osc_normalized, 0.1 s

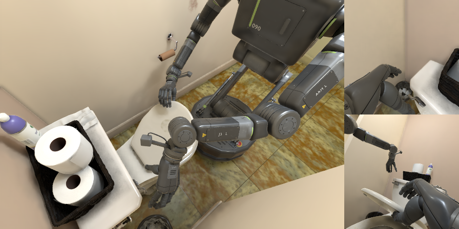R 382 -187 607, 52 66 -55, 64 13 76, 48, tips 16 14 125, 21 77 126, 4 77 125, -12 78 122, -28 80 109. L 723 79 756, 42 -32 -85, -52 -85 7, 96, tips 15 12 123, 21 -106 124, 4 -106 125, -13 -107 122, -28 -104 102. Camera 748 189 1350, -37 -37 -85, -74 68 3

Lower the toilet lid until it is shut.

[-0.060, 0.007, -0.135, -0.075, -0.035, -0.009, 0.37, 0.001, 0.006, -0.001, 0.000, 0.000, 0.000, 0.000, 0.000, 0.000, 0.000, 0.000, 0.000, 0.000, 0.000, 0.000, 0.000, 0.000, 0.000, 0.000, 0.000, 0.000, -1.00, 0.000, 0.000, 0.000, 0.000, 0.000, 0.000, 0.000, 0.000, 0.000, 0.000, 0.000, 0.000, 0.000, 0.000, 0.000]
